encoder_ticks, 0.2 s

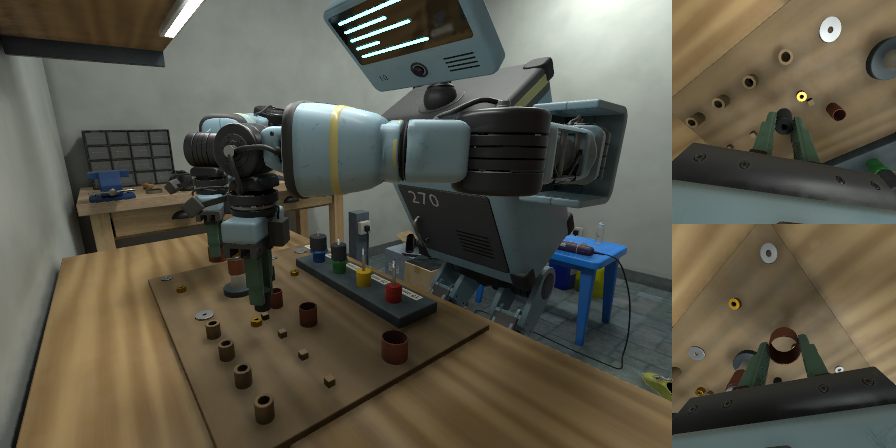R joints 138 31 -112 82 -75 79 75, 596 -201 77, 1 -2 -100, -46 -89 1, 40. L joints 125 14 -91 68 94 -91 9, 610 74 83, 0 0 -100, -71 -70 0, 23. Torso joints 350. Base. Camera 780 526 308, -55 -80 -25, -82 57 -3
3614,2399,772,2983,1192,2950,2899,40,3470,2210,1010,2822,3113,1015,2145,23,350,0,0,2048

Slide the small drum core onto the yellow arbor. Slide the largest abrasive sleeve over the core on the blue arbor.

3657,2420,780,3105,1202,2959,2993,37,3504,2258,1010,2963,3145,1003,2239,17,350,0,0,2048
